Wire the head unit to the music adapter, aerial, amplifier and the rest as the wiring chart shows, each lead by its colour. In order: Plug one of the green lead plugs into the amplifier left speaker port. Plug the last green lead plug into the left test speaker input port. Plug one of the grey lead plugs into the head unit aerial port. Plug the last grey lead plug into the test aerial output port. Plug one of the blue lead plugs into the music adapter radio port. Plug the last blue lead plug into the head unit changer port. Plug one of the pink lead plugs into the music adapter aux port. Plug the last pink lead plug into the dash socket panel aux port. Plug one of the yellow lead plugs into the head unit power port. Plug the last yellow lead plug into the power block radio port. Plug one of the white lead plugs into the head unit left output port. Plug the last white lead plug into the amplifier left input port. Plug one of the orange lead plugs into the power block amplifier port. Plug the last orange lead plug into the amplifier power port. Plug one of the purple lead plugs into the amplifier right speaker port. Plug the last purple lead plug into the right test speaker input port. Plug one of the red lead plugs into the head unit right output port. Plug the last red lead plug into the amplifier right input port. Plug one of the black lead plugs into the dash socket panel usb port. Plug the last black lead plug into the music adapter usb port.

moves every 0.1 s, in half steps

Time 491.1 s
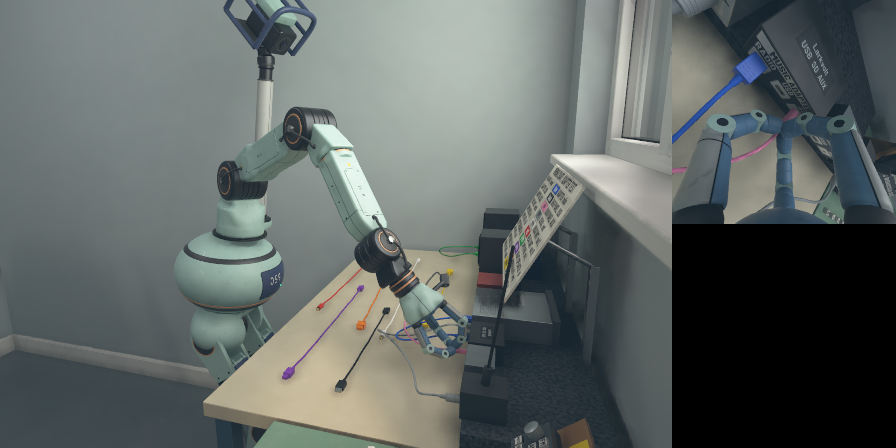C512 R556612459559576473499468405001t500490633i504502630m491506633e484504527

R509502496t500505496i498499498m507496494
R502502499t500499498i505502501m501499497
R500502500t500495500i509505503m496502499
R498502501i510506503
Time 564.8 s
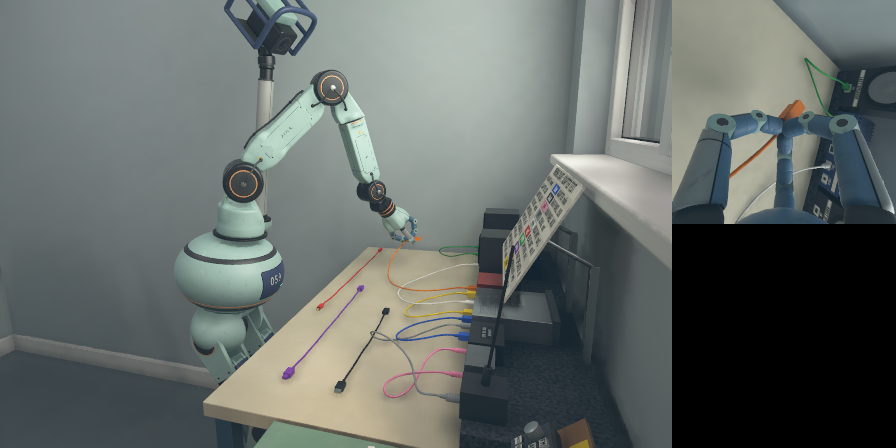C512 R564601636560574530575459448001t500491632i505503630m492506632e494474604

R548500464498544497500t500506496
R549502465499544498500
R551502464501544497500i495497496m509494493
R549502462502546499500
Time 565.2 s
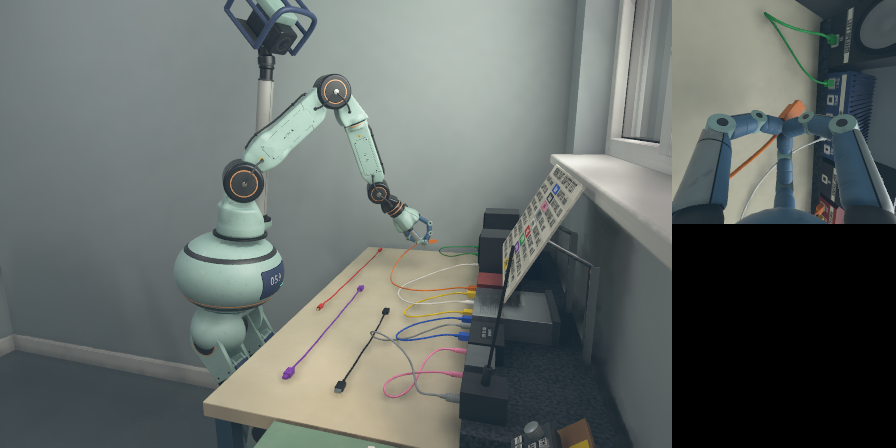C512 R574601628567574511557459429001t500491632i505503630m492506632e496477606

R548504464503546501500
R551506464506546501500
R554510462507546500500
R557516462510546501500
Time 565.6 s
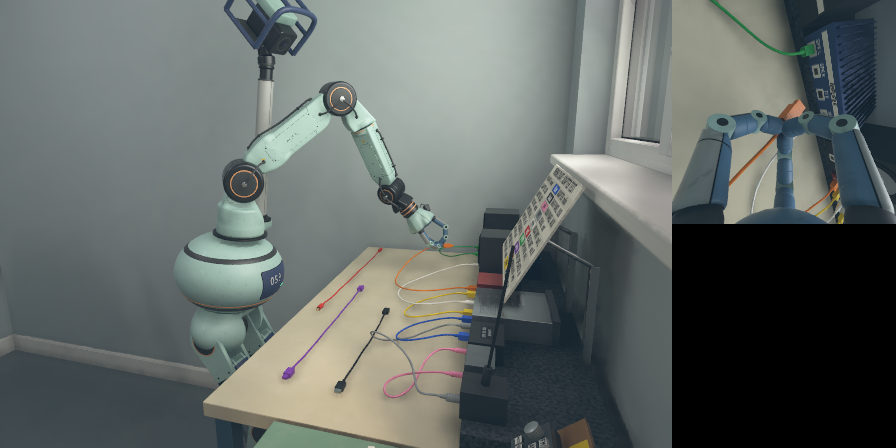C512 R586603618566574489526463411001t500491632i505503630m492506632e500482608

R558522464514546503500
R555526471514540503500
R551528476513532501500
R541524482508518497500
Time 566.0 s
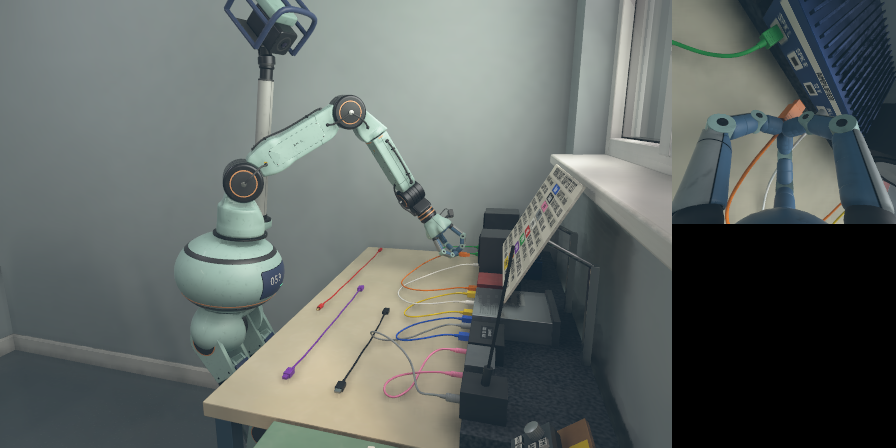C512 R598608612560577479501473404001t500491632i505503630m492506632e507492608

R533520488502508496500
R517510493t500506497i496498498m507495495
Rt500505498i497498499m506495496
Rt500505497i497498498
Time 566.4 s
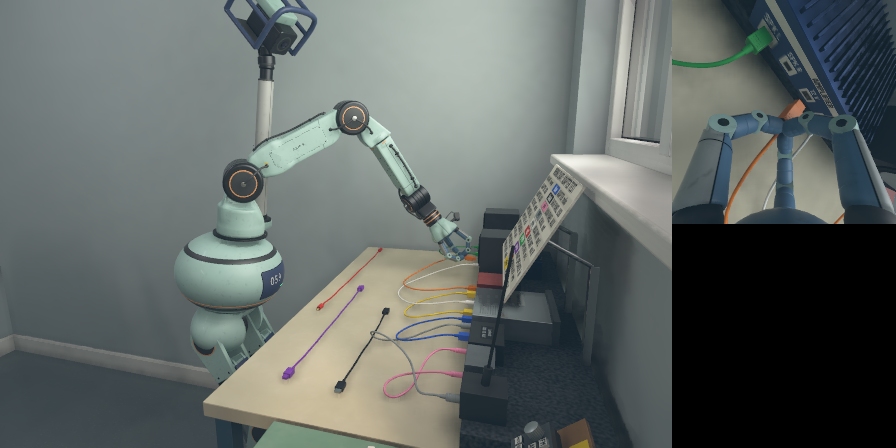C512 R601610611561576478499473404001t500491633i505503631m492506633e510496608

R500500500502500499500m507495495
Ri496498498
hold
hold
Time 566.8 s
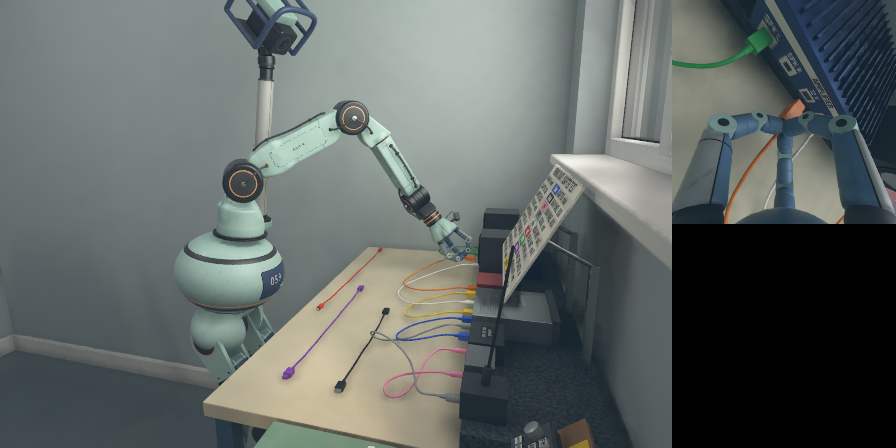C512 R601610611561576479499474403001t500491633i505503631m492506633e510496608

R504500499499502498500
R509500499
R512502499499502498500
R511500498499502496500
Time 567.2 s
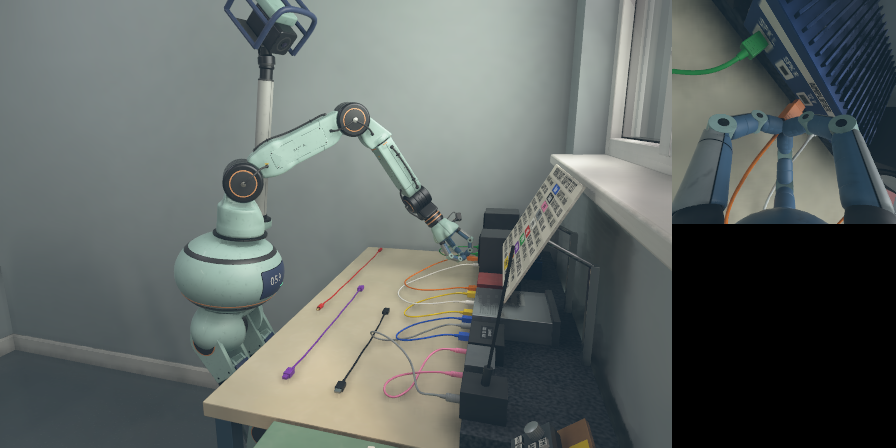C512 R603611611562575477497473404001t500491633i505503631m492506633e510497608

R511500498499502496500
R509502496499502498500
R507506496
R504506495
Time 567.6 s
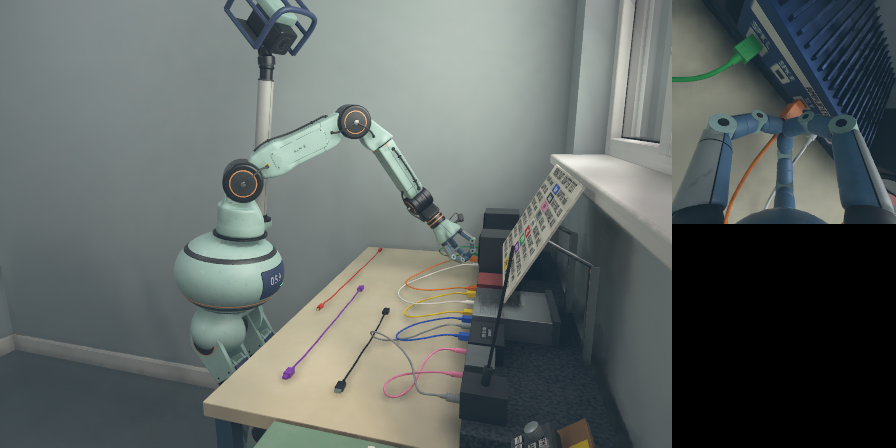C512 R605611610562574476496473404001t500491633i505503631m492506633e511499609

R503506493
R503506493
R502504496
R502504496
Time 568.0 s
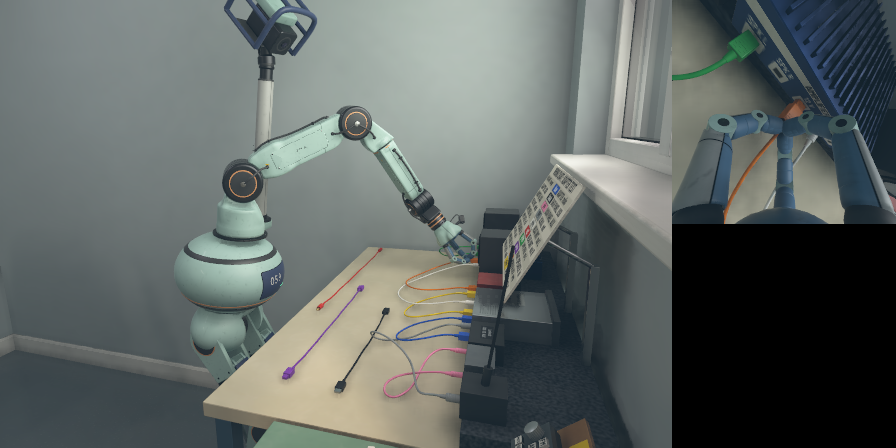C512 R605612609563574476496473404001t500491633i505503631m492506633e512500608

R502504496
R502504496
R507502496
R511502498t500506496i495497497m508494494
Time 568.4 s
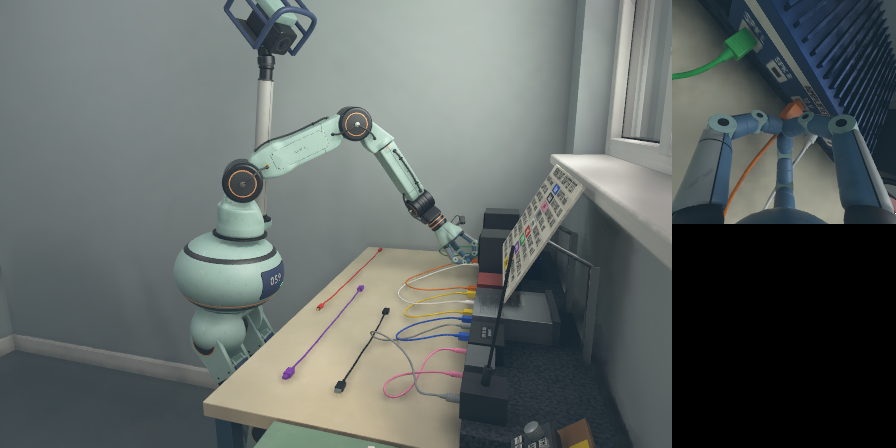C512 R606613608563574476496473404001t500491633i505503630m492506633e512500608

R513500498t500507495i494497496m509494493
R515498497
R516498494t500508495m510494493
R519502492
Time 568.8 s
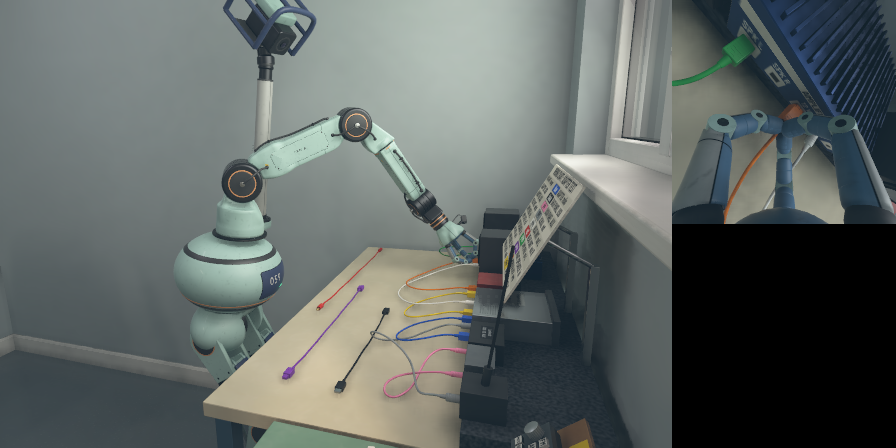C512 R607612608562574476496473404001t500490633i505503630m491505633e512501608

R521502491
R519502492
R522504490
R503502501500500500500
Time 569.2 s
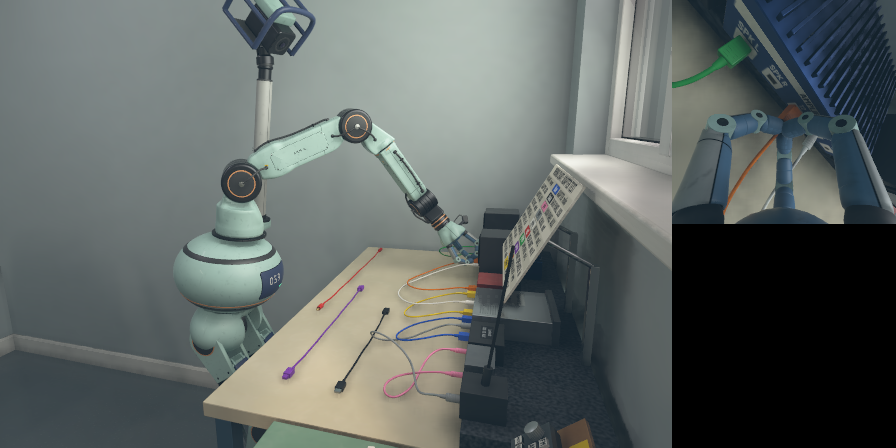C512 R608613608562575476496473404001t500490632i505503629m491505633e513502607

R502502499
hold
hold
hold
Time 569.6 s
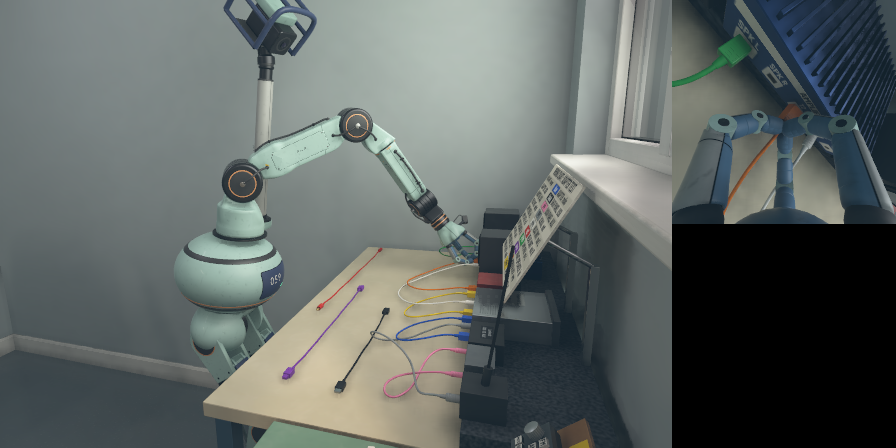C512 R608612608562574476496473404001t500491633i505503630m492506633e513501607

hold
R511500495502502499500
R517500493
R519500492
R517500493
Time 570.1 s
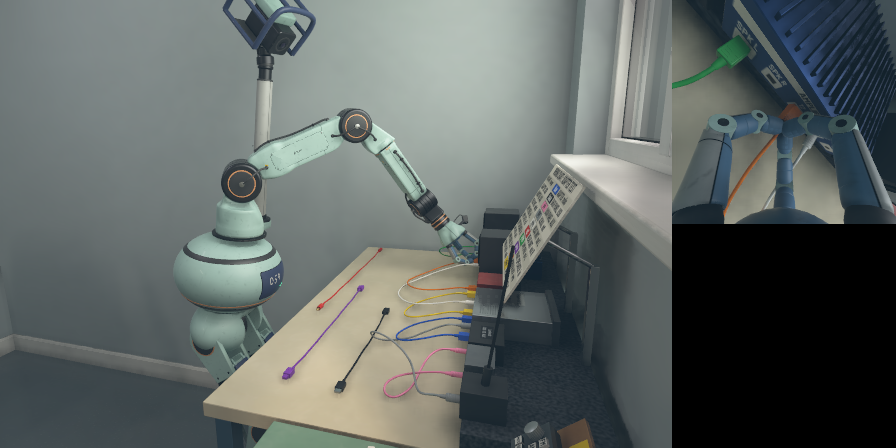C512 R608612608562575476495473404001t500491632i505503630m492506633e513502607

R509500496t500504497i498498498m506495495
R503502501t500498499i504502501m500499498
R500502500t500495500i508505502m496502499
R500500500500500500500t500494500i509505503m495502500
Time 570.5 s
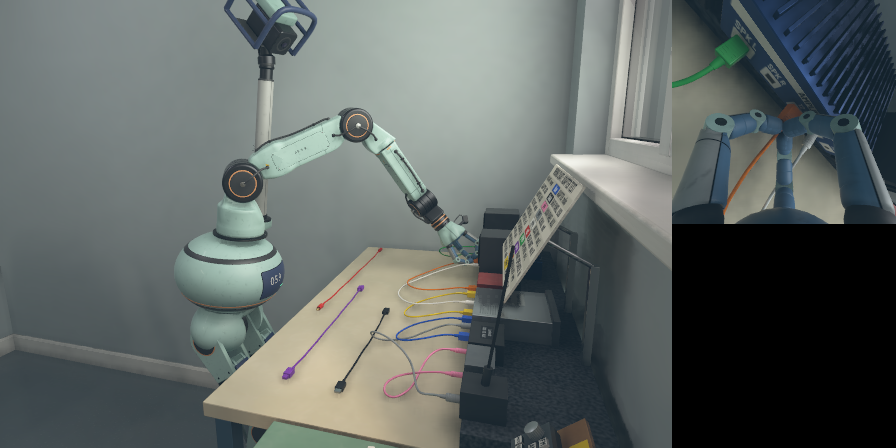C512 R608612607563574476495473404004t500489632i507504630m491506632e513501607

R497498502t500495501i508505504m495502501
R493496504t500498501
R489486505498498501500i501501500
R483476507499496503500i499499500
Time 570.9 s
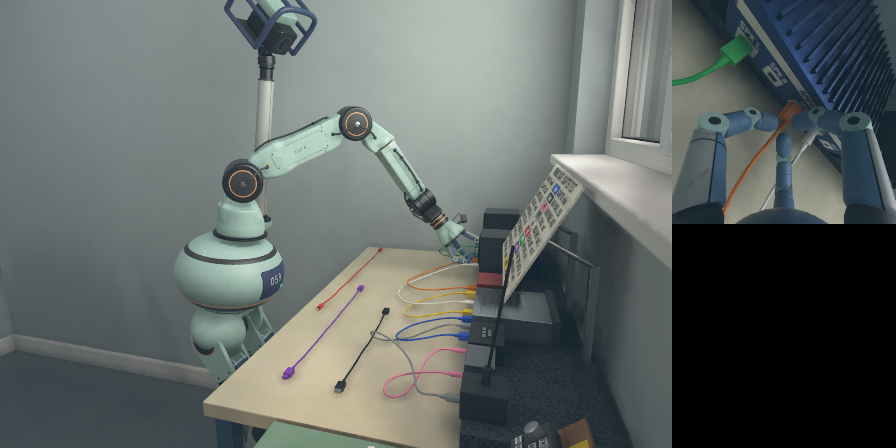C512 R607612608563574476496473404016t500484633i515509633m486508633e512500607

R471462510497492502500
R456454513491486501500
R441456501481474501500m501500500
R429464487472464502500
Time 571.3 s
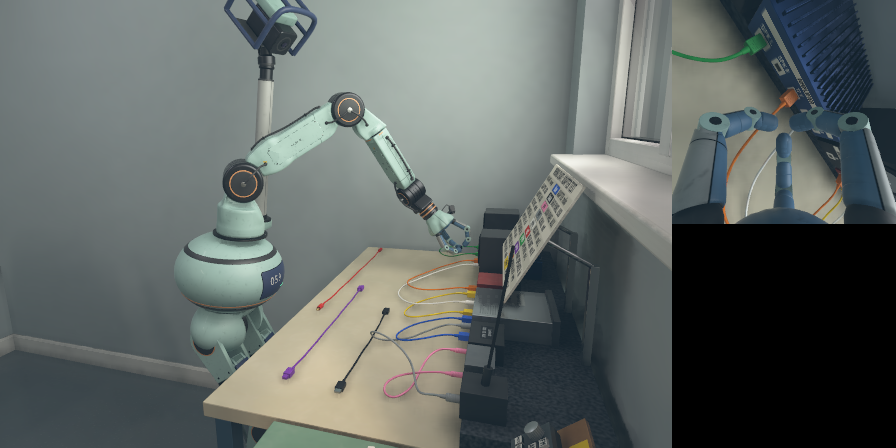C512 R597602610565573479508465406015t500484633i513508633m486508633e505488607

R427478474472460502500
R426492465474460505500
R430498460479462504500
R433500460482462502500
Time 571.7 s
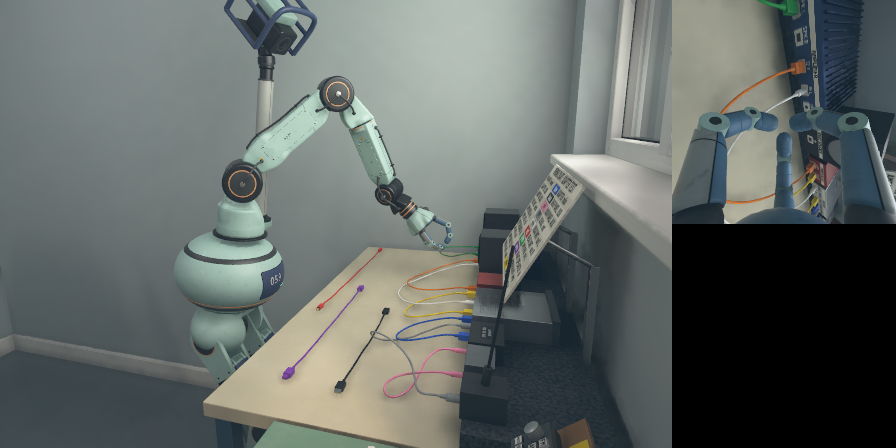C512 R583599604569571484532450419015t500484633i513507633m487508633e498478601

R436502461486462504500
R439502462489464505500
R439500462492466503500
R441500465497468502500
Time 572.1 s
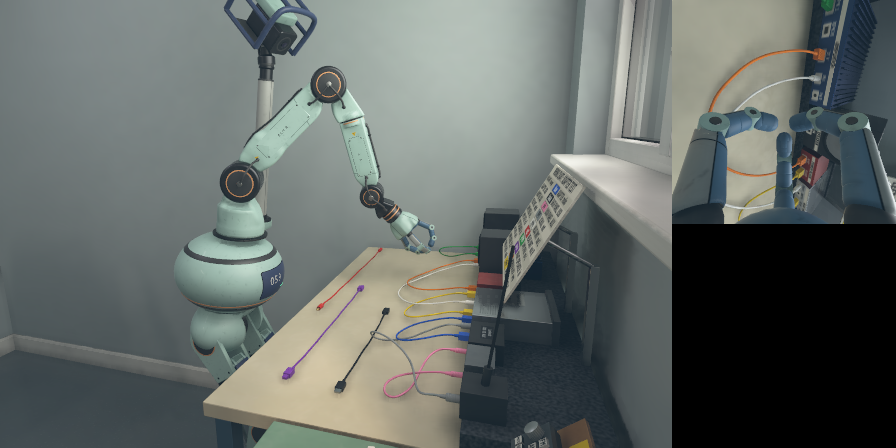C512 R568599595570571498555444439015t500484633i513507633m487508633e494473591

R441500465499468506500
R440500463501468504500
R440502463503470505500
R441502462503472505500
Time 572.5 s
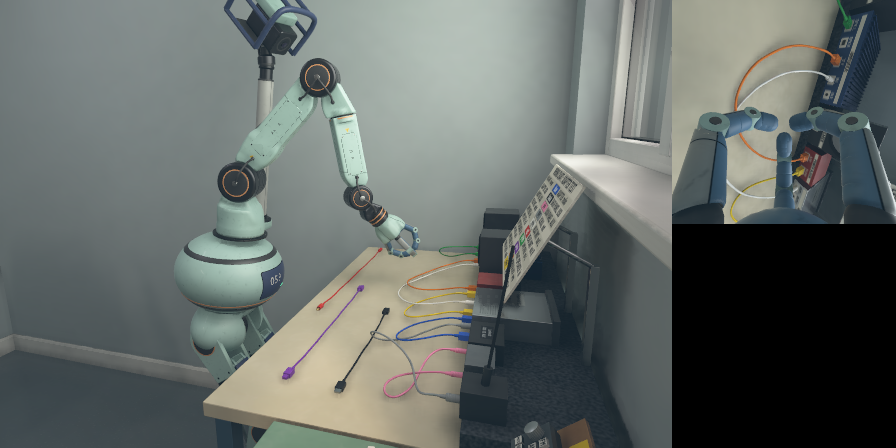C512 R554599587567573515570446453015t500484633i513507633m487508633e489469581

R441500462503472505500
R440500463504472507500
R440500463506470508500
R439502462504470509500
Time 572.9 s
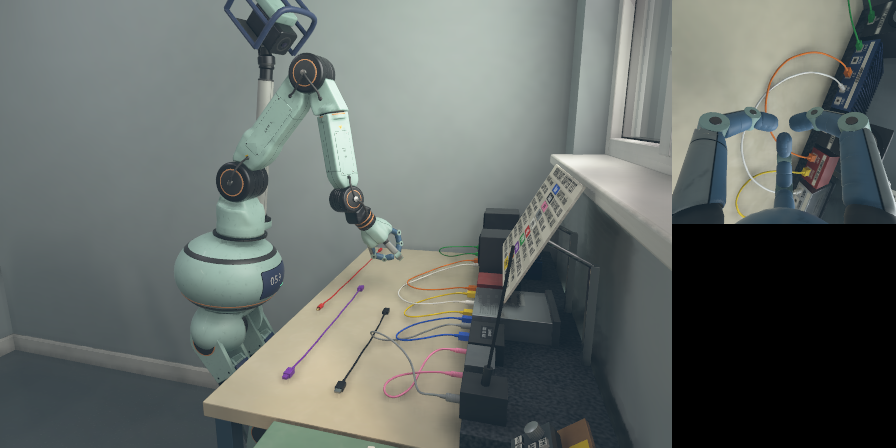C512 R542599581560575529579450465015t500484633i513507633m487508633e484468570

R437506460502470511500
R436510458502468513500
R436520458501466516500
R437528460501466516500
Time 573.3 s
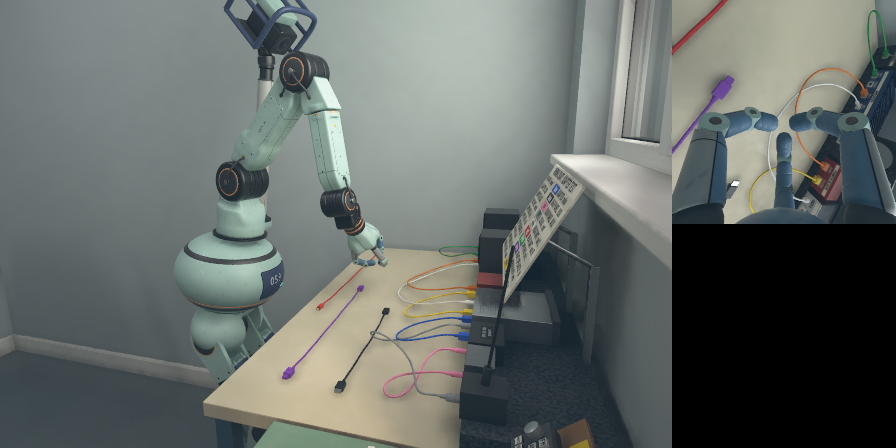C512 R526601571542579544590459487015t500484633i513507633m487508633e480468560

R444536463501466516500
R456540469499470517500
R468540478503484515500
R477536484504500509500
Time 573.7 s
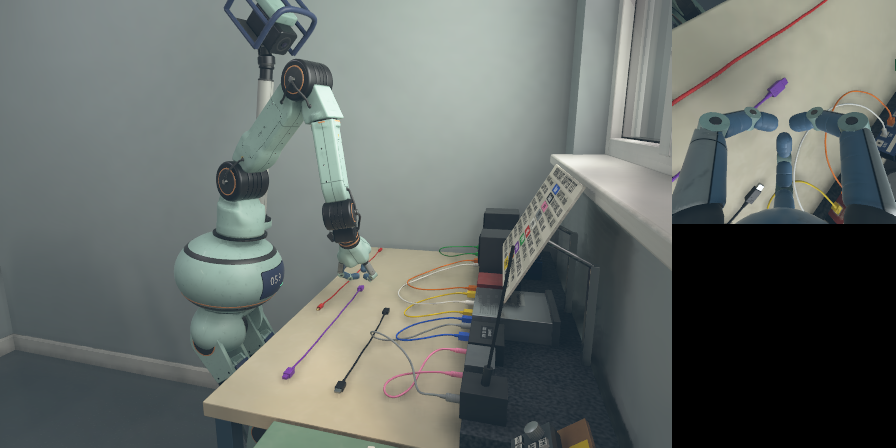C512 R515609565524582553595469505015t500484633i513507633m487508633e482475552

R487522492502504506500
hold
hold
R500500500
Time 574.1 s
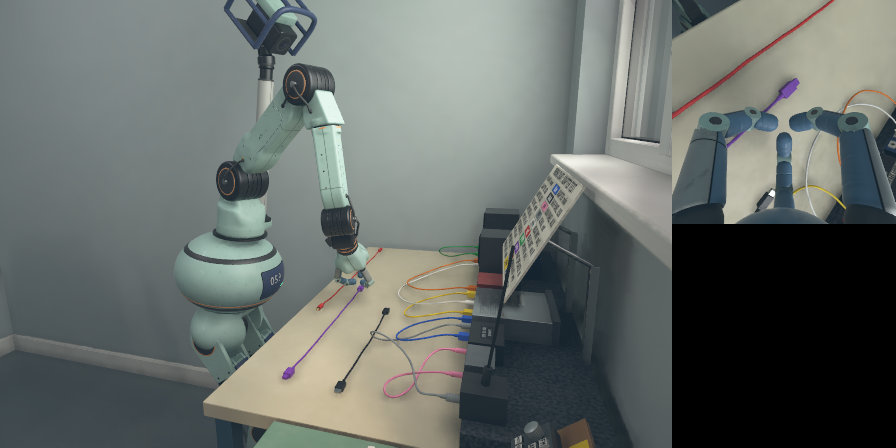C512 R513612564523582553596472503015t500484633i513507633m487508633e483477550

R499502503
R501512516
R502522532
R500526540500498500500
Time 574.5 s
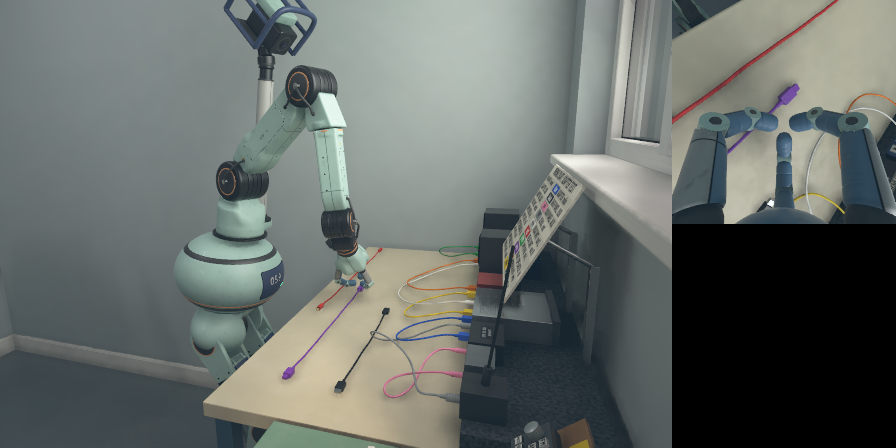C512 R513614567522582553596472503015t500484633i513507633m487508633e485479550

R501526538
R502524525
R502522513
R501518504
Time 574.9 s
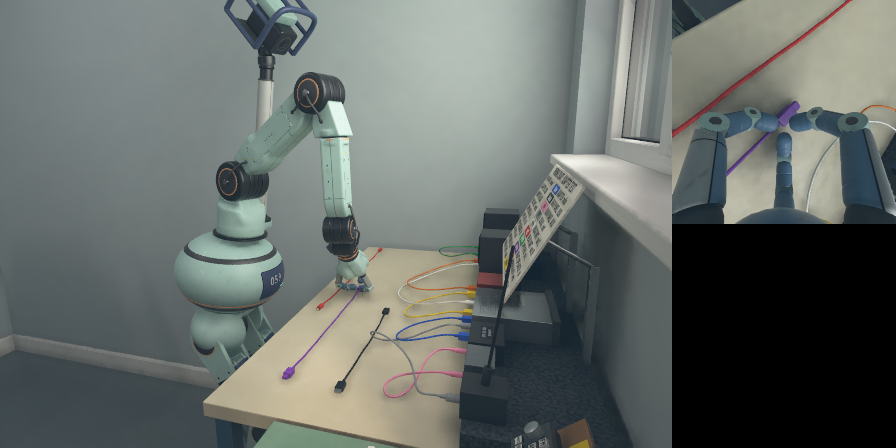C512 R513620573522582553596472504015t500484633i513507633m487508633e490483551

R501512502t500505500i495498500m504497500
R500508500
R500504500t500505500i495497500m504497500
R500504500t500500499i499499499m501499499
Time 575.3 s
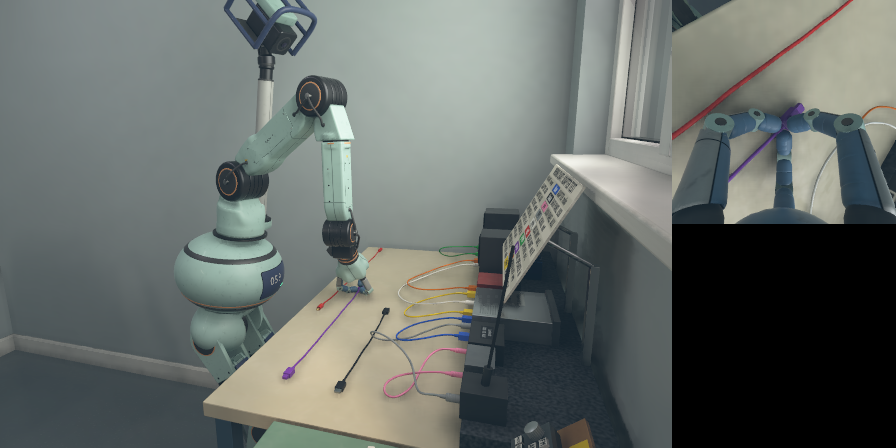C512 R513621573522582553596472504008t500488634i511506634m490506633e491484550

R500506500t500503497i495497496m504497496
Rm505497496
hold
hold
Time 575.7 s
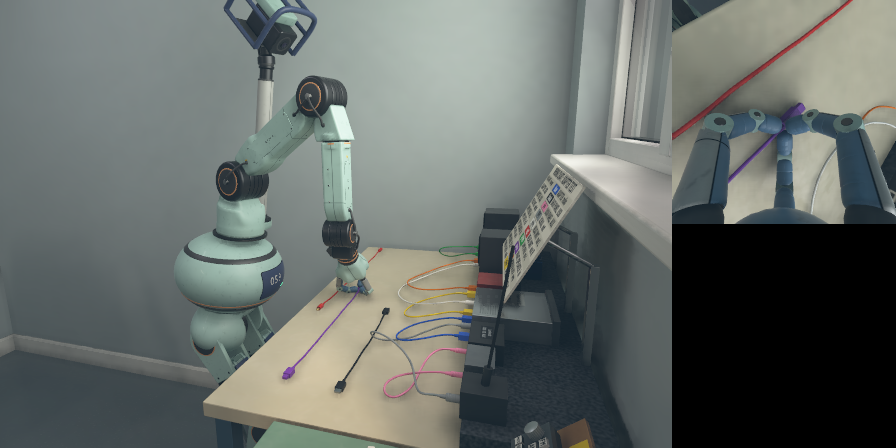C512 R513621573522582553596472504006t500489632i509505631m490507632e491484550

R500488500i497498499m504496497
R500472500
R501452502500502500500t500503499i497498499m503497498
R506440506500506500500t500504498i497498498m504497497
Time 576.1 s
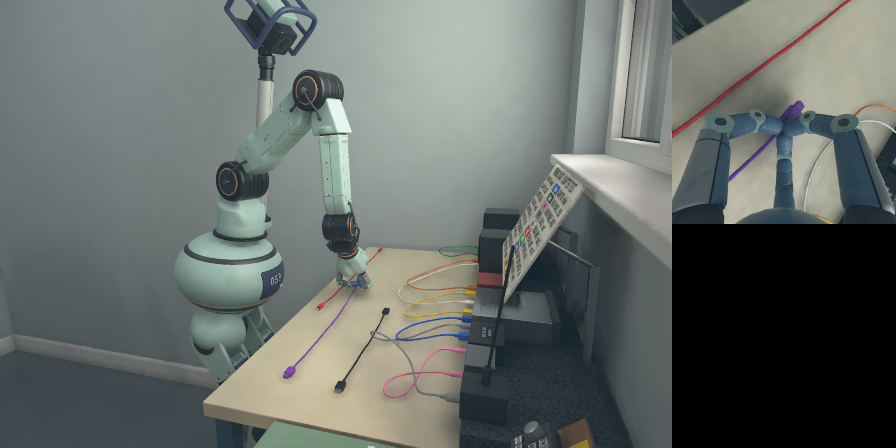C512 R513617573522582553596472503003t500489632i507504630m492505632e488479553

R519430518502516499500i497498498m505496496
R532430537503526501500t500504498i497498498
R544452562504534499500m506496496
R554474582504538499500
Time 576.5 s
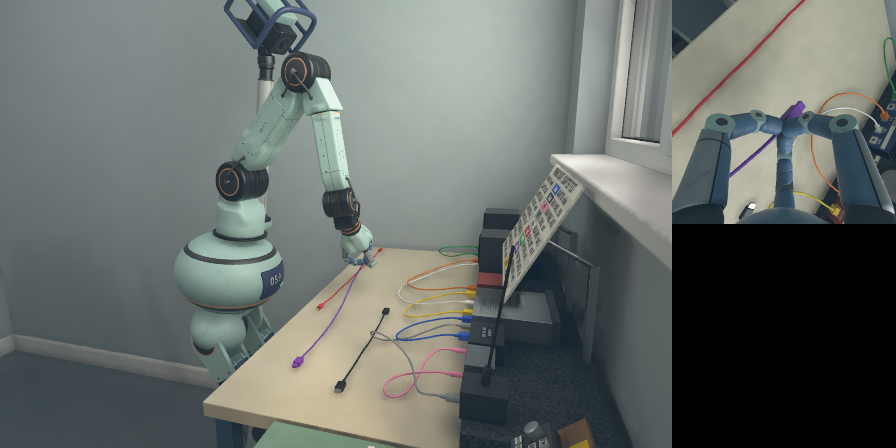C512 R519603579530582549595472489001t500490632i505503630m492506632e481467565

R552488583504536499500t500505497i496498498m507495495
R548496579503536498500t500506496i495497497
R543500572503534498500i494497496m508494494
R541500569503532498500t500507496
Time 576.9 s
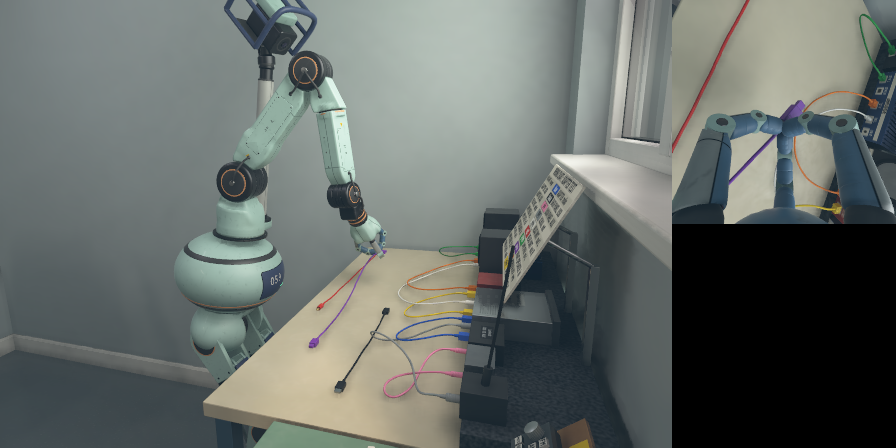C512 R530601597543581541588472462001t500490632i505503630m492506632e484466578

R539500566503532498500m509494493
R540500567503532498500
R542500563501532497500
R546502558501532497500
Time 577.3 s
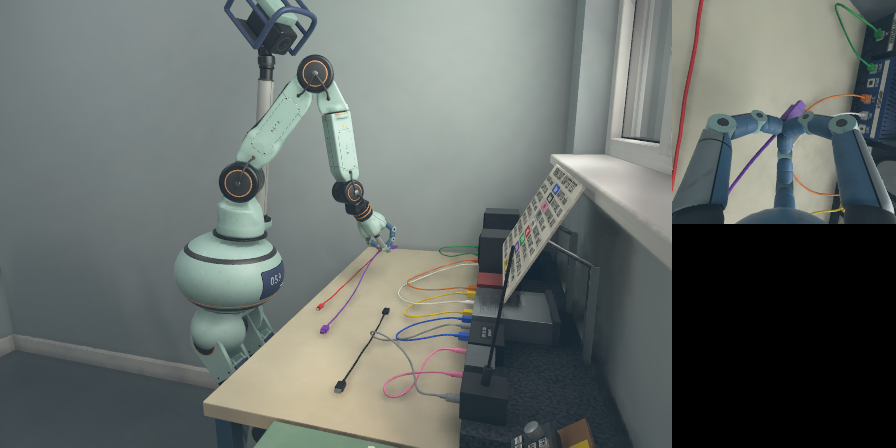C512 R540600612553580529575472439001t500491632i505503630m492506632e486466590

R554502556503532498500
R562502550503534498500
R570502540501536497500
R574504532501536497500
